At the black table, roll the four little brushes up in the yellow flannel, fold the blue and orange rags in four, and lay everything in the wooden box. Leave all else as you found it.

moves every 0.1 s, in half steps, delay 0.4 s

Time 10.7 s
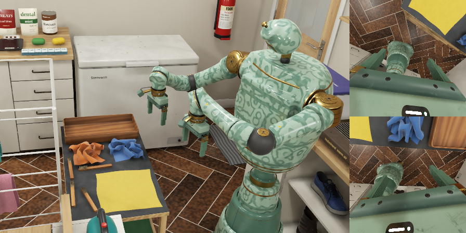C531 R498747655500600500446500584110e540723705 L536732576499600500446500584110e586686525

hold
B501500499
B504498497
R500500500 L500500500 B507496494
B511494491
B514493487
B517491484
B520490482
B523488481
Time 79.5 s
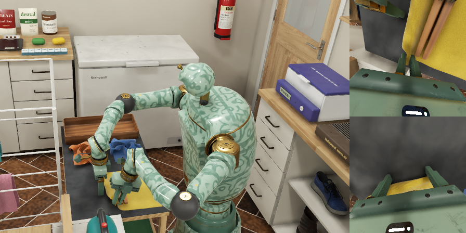C531 R443788576500600500472500596090e462724644 L464781544468594491591534525011e526732492

R512498504
R514498505
R514498505
R515498503
R515498503
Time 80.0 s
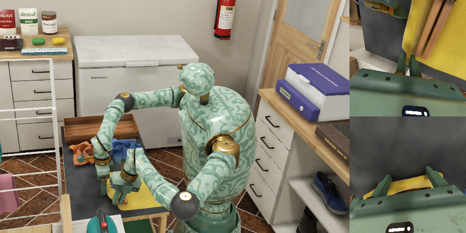C531 R446788576500600500473500596090e461724646 L464781544468594491591534525011e526732492

R515496503
R514496505
R512496504
R509498504
R508498503
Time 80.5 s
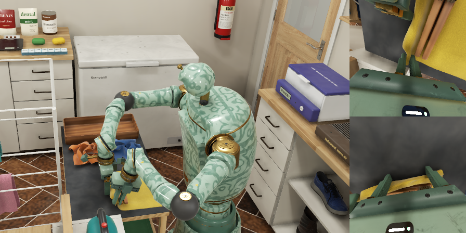C531 R450788577500600500473500596090e460723648 L464781544468594491591534525011e526732492

hold
hold
hold
R504496501
R506492502
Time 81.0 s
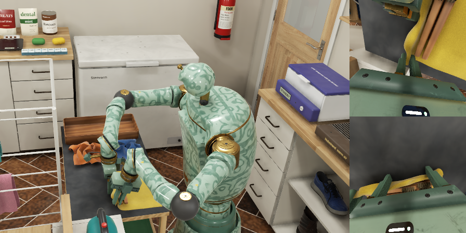C531 R452787578500600500473500596090e460722649 L464781544468594491591534525011e526732492

R508488503
R510486503
R510486503
R508486503
R506486502
R506486502
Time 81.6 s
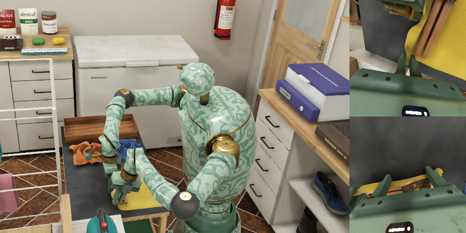C531 R453786579500600500473500596090e460720649 L464781544468594491591534525011e526732492

R509490501
R510494503
R512498504
R514498505
R514498505
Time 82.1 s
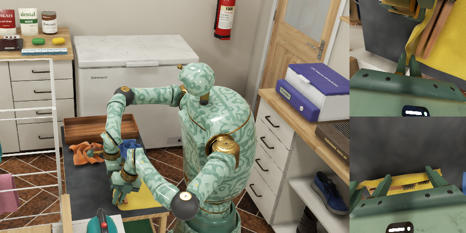C531 R455782579500600500473500596090e460718650 L464781544468594491591534525011e526732492

R514498505
R517498504
R518498506
R518500506
R517500504
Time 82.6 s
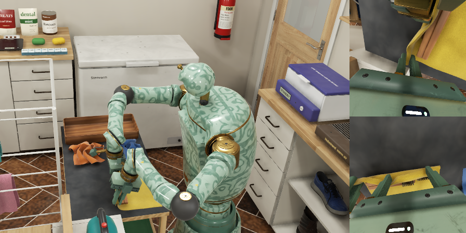C531 R458782580500600500473500596090e460717651 L464781544468594491591534525011e526732492

R517500504
R515500506
R514500505
R509498501
R506498502
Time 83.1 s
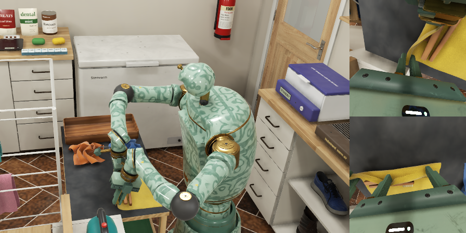C531 R462782581500600500473500596091e460716652 L464781544468594491591534525011e526732492

hold
hold
R500500500500498500497
R500500500500498500496
R502498501500500500503
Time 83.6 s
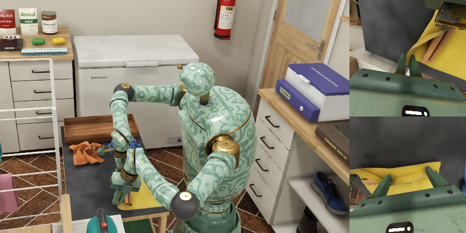C531 R465782582500600500473500596091e460715652 L464781544468594491591534525011e526732492

R502498501
hold
hold
hold
R504498501 L504498501
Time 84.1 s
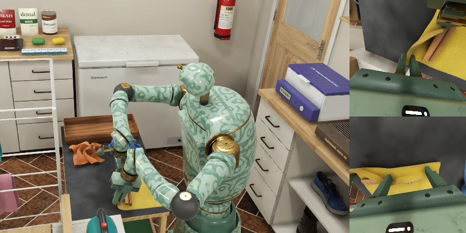C531 R465782582500600500472500596090e460715653 L464781544468594491591534525011e526732492

R506496502 L507496500501500498500
R508496503 L509494501501500496500
R510496503 L510494503501500496500
R510496503 L512494504501500496500
R510496503 L512494504501500496500
R512498504 L510496503502500494500
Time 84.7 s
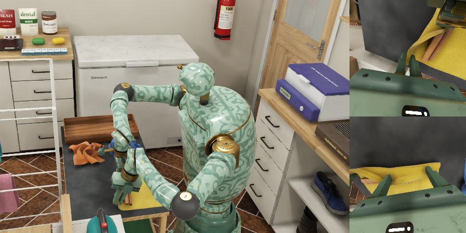C531 R466781582500600500472500596090e460715653 L465780544468595492591533526011e526731492

R511498505 L511498505502500494500
R514498505 L510498503502498494500
R514500505 L510498503503500492500
R514500505 L510498503501500491500
R517500504 L512498504503500490500
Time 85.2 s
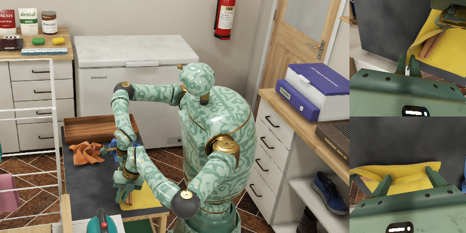C531 R468781583500600500472500596090e460714653 L467779545472596492592529526011e526730492

R517500504 L512500504503500490500
R515500503 L512500501503500490500
R514498505 L509500501503500490500
R512498504 L508500503503500490500
R510500503 L508500503503500492500
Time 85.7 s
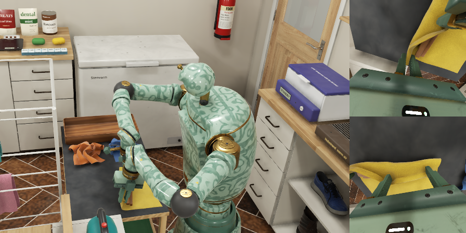C531 R472781584500600500472500596090e460713653 L470779546480598494594521526011e525728492

R508500503 L507498500502500494500
hold
R502498501
hold
hold
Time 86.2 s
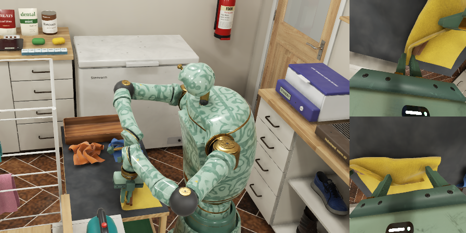C531 R475781585500600500472500596090e460712653 L472780546489599497596512527011e525727492

R500492500
R500486500
R499482502
R500480503
R500478503
R498478503
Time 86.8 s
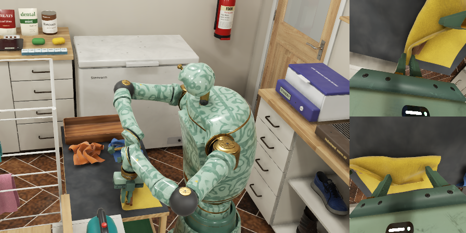C531 R475780585500600500472500596090e460712653 L473780546490599497596510527011e524727493

R498482503
R499486504
R500490503500498500500
R501494506500496500500
R500496507500492500500
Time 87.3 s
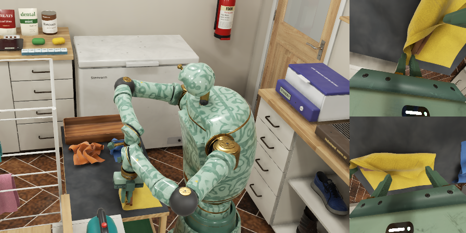C531 R475775585500600500472500596090e460708655 L473780546490599497596510527011e524727492

R499496509500490500500
R500496510500486500500
R501498513500482500500
R500498514500478500500
R500496514500476500500
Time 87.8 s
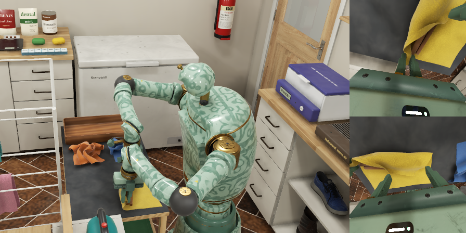C531 R474773586500600500469500595090e460707656 L473780546490599497596510527011e524727492

R501496516500474500500
R500498517500472500500
R499498519500470500500
R500496520500468500500
R502496518500468500500
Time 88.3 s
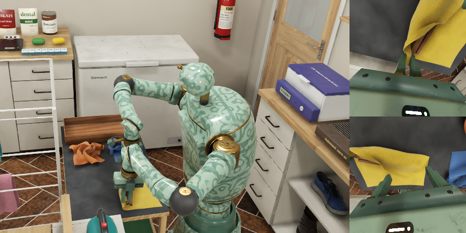C531 R474772590500600500453500588090e459708659 L473780546490599497596510527011e524727492

R500498520502466501500
R499498519502464501500
R499498519500464500500e496520517
R500498520500464500500e495522521
R499498522500462500500
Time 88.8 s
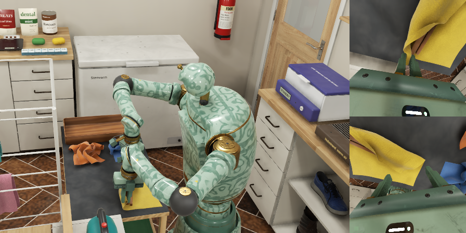C531 R474772595500600499430501571090e458711665 L473780546490599497596510527011e524727492

R499498522501462498500
R500498520501464498500
R500498520502466501500
R502498518502466501500
R502498518500466500500
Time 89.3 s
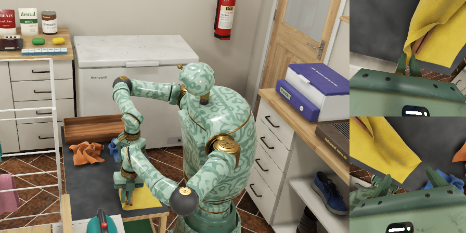C531 R473771600500600500410500543090e456716670 L473779546490599497596510527011e525727493

R500498517500468500500
R500498517500470500500
R501498516500470500500e500518514
R500500514500474500500
R500500514500476500500
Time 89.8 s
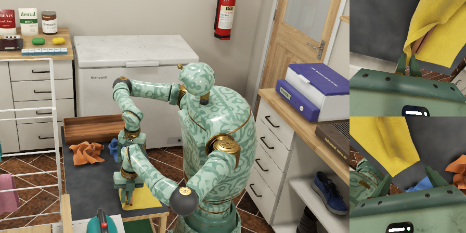C531 R473771605500600500401500511090e456719675 L473780546490599497596510527011e525727493

R501498513502478501500
R500498510502482501500
R500498507500486500500
R500500507500488500500
hold
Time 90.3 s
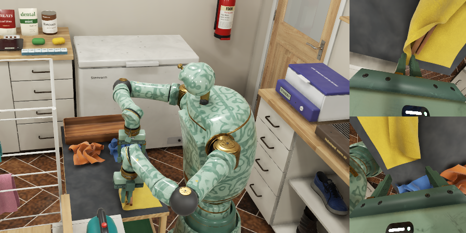C531 R473771610500600500402500483090e456722679 L473780546490599497596510527011e525727493

hold
R503498500
hold
R503500500500500500492
R504502491500504503500
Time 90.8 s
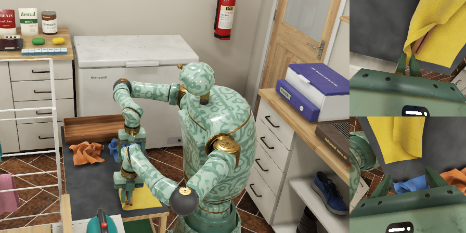C531 R473771611500600500404500472090e456723680 L473780546490599497596510527011e525727493

R508504481500510507492
R513506472501514513500
R515506469501516516492
R516506464500518514500
R517508463498520516492
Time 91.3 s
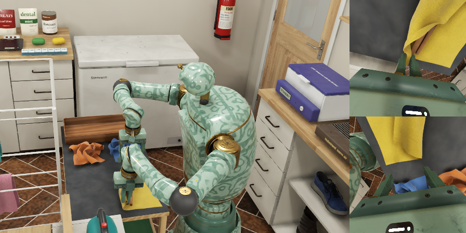C531 R473771610498600501403499475074e456723679 L473780546490599497596510527011e525727493

R517510463498522516500e507488441
R515510462498520516492
R514512463498518516500
R515512469497518515492
R510510475496516512500
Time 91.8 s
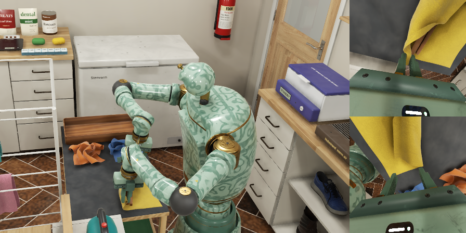C531 R477774601485599502402485491058e456718667 L473780546490599497596510527011e525727493

R508510481499512509494
R505514486498510506500
R504516488498508506500
R501518491499508504500
R500518493499506504500
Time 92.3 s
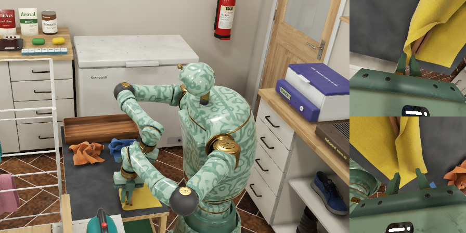C531 R480777592473596505404472508036e460714652 L473779546490599497596510527011e525727493

R499518494499504504500
R499518494499504504500
R499516494499504502500
R501512496499504502500
hold
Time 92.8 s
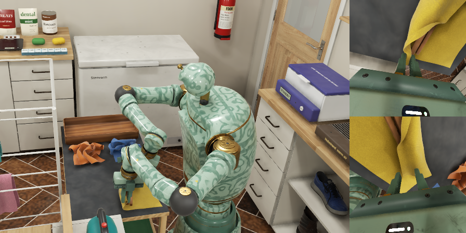C531 R481782589468595506407468515036e462715646 L473780546490599497596510527011e525727493

hold
hold
hold
R502500501500500500493
R502498501
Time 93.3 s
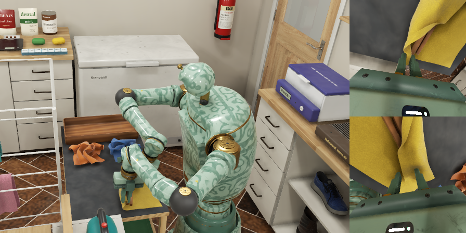C531 R480785588466594507408466518036e462717644 L473780546490599497596510527011e525727493

R502498501500500500493
R500498500
R500500500500500500493
hold
R502498501500500500494
R502498501
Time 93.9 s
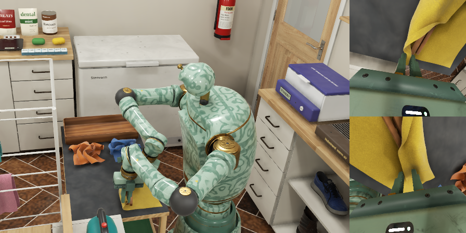C531 R480785588467594507408466518022e462717644 L473780546490599497596510527011e525727493

R500498500500500500497
R500500500
R502500501500500500497
hold
R500498500
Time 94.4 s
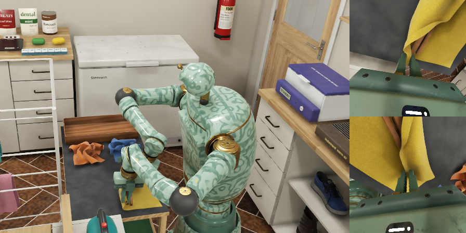C531 R480785588467594507408466518008e462717644 L473780546490599497596510527011e525727493

R500496500500500500504
R500494500
R500494500
R499496502
R499496502
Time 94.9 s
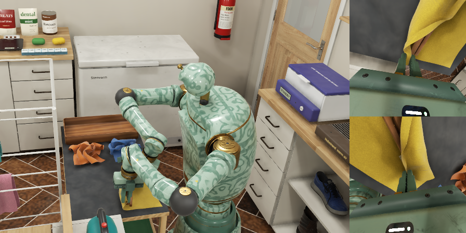C531 R480785588467594507408466518002e462717644 L473780546490599497596510527011e525727493

hold
hold
R502498501
hold
hold
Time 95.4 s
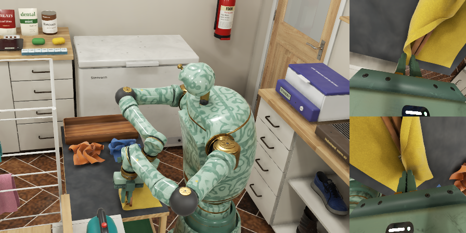C531 R480784588467594507408466518002e462716645 L473780546490599497596510527011e525727493

hold
R498492503500498497500e496506509
R494486505501494496500 L499498502
R490482507500492493500 L497498500
R489478509500492493500 L497498500501500498500
R489476509500490493500
R487476508500490493500 L497498500
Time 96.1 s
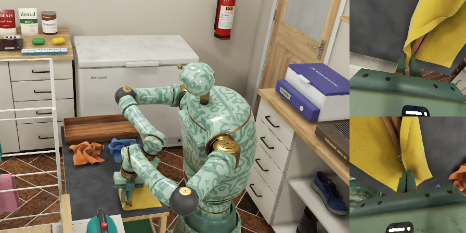C531 R479783589468595506407467517002e462716646 L473779546490599497596510527011e525727493

R486478510500490490500 L496498499500500497500
R485480511500488490500
R483484510500488490500 L497498500
R481488509501490491500 L496498499
R481492506501490491500 L496498499501500498500
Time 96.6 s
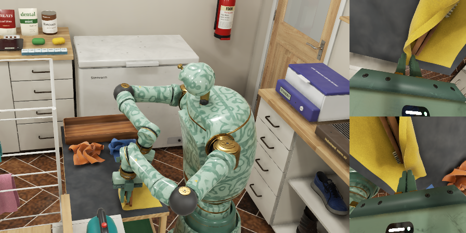C531 R476777591474597504404474508002e460716652 L472779546491600498596509527011e524727493

R478496507500488490500 L496498499
R474498506500488490500 L496500499501500498500
R471498506500488490500e495528521 L493500500500500497500
R469498505500486490500 L491502499501500496500
R467500506501486488500 L490502497
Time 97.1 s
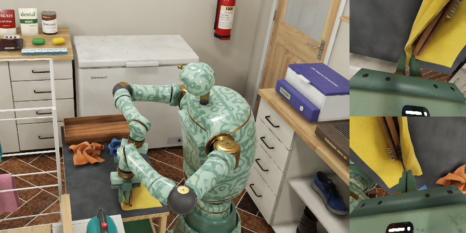C531 R471774593483599502401484498002e458718660 L470779546493600498596507527011e523727494

R466500503500488490500 L488504496501500498500
R467498501500490490500 L487506498501500496500
R467498501500490493500 L487506498
R467500501500492493500 L487506498500500497500
R470502498502494494500 L488506496502498497500
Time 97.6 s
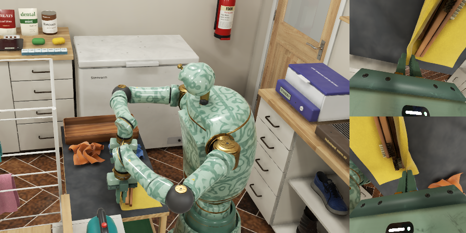C531 R462774594494600500401494486002e456724665 L468780545496600499596504527011e521727495

R471506496502494494500 L488508496501498496500
R471512496502494497500 L491508496500500497500
R470518498502496497500 L491510499500500497500
R470522498501496496500 L491510499502500497500
R469524495501496496500 L491512496501500496500
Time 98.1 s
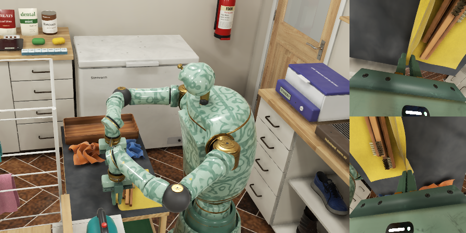C531 R454774594502600500402502478002e456727665 L464782545500600500596500528011e519728497

R472524495502498497500 L492514497501500496500
R475522497502498497500 L492514497
R481518499 L494510498501500498500
R486512500500498500500 L497506498
R490506500 L500502497498500499500
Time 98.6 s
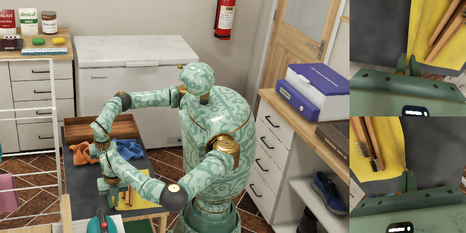C531 R445780593507600502404507474002e457732662 L461785544503600501596496527011e516730499

hold
R500498503502500501500 L501500498
R500498503
L501498498500500500540
L501496498500500500540
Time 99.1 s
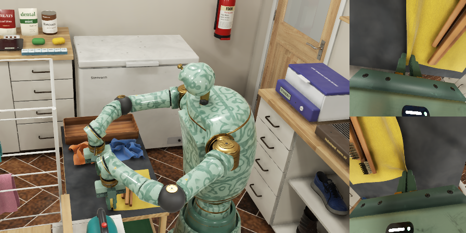C531 R441783592509600502404509472002e458735659 L460787544505600502596495527011e515731500

L503494500500500500540
L503486502500500500513
L503478502499502502500
L504472505499502504500
L506470509499502504500
L507472510499504502500
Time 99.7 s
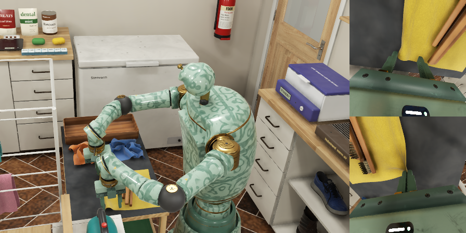C531 R441783592508600503404509472002e458735659 L460787544505600502596494527062e515731500

L506478512499506502500
L509488519500506503500
L514494525500506503500
L520498534499508502500
L521500542499510502500
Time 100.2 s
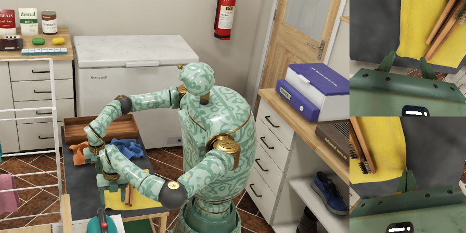C531 R441783592508600503404509472002e458735659 L461780545503600501597497525064e515727499

L522500548500510500500
L524498549500510500500
L524498549500510500500
L522500545500510500500
L519500536500508500500
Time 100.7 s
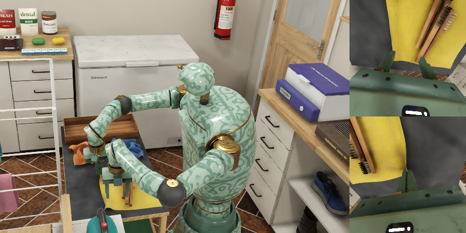C531 R441783592508600503404509472002e458735659 L465779553501600500598499518064e514726501

L514500525
L508502516502502501500
L506508512
L504516508
L504522505
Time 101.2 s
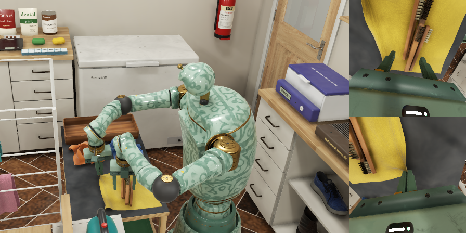C531 R441783592508600503404509472002e458735659 L470779565500600500600500509064e510725505

L504524505500502500500
L505524503
L503522502
L502516501
L502508501
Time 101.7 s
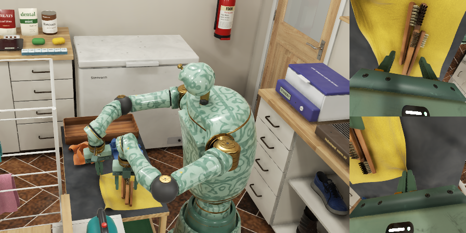C531 R441783592508600503404509472002e458735659 L472782568500600500600500508064e509727506

hold
hold
hold
L500498500500500500497
hold
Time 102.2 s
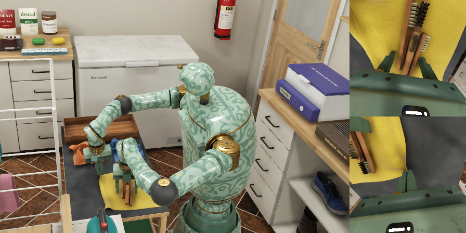C531 R441783592508600503404509473002e458735659 L472787568500600500600500507064e509731506

L502498501500500500497
hold
L502500501500500500497
hold
L500498500500500500497
hold
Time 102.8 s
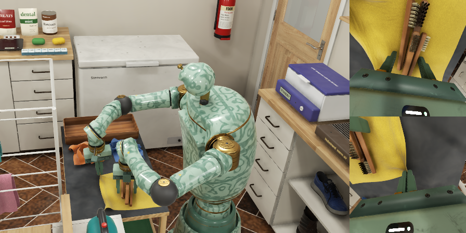C531 R441783592508600503404509473002e458735659 L472787568500600500600500507058e509731506

L502498501500500500497
hold
L502500501500500500497
hold
L500500500500500500497
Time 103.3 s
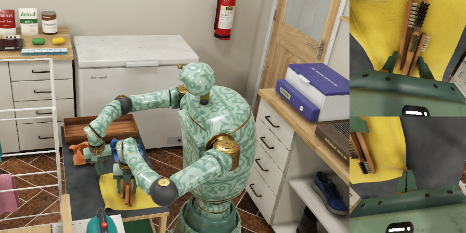C531 R441783592508600503404509472002e458735659 L472787568500600500600500507052e509731506

hold
L501500498500500500497
hold
L502500501
hold
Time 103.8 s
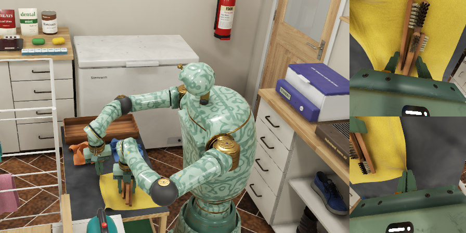C531 R441783592508600503404509472002e458735659 L472787569500600500600500507045e508731506

hold
hold
hold
hold
hold
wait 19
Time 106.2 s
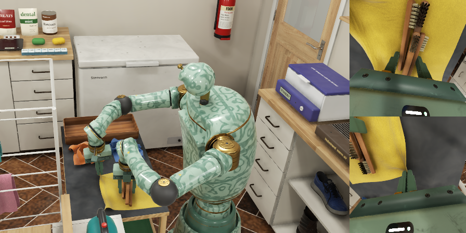C531 R441783592508600503404509472002e458735659 L472787569500600500600500507044e509731506

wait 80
L500498500500500500495
L500496500
L500496500
L500496500500498500495
hold
